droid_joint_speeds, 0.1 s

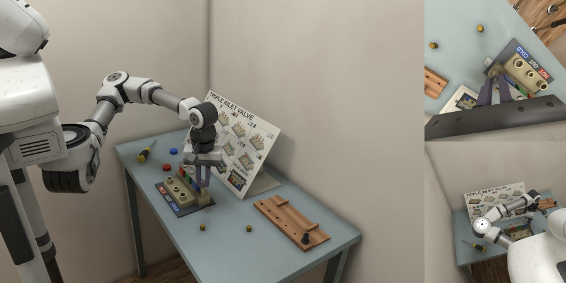R joints -57 107 79 129 70 88 53, 592 -68 89, 0 1 -100, -81 59 0, 15. Torso joints 544. Base. Camera 208 -750 646, 46 75 -47, 86 -51 1

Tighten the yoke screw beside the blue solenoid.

[0.00, -0.05, 0.02, -0.02, 0.01, 0.00, -2.22, 0.86, 0.008, 0.000, 0.000, 0.00]
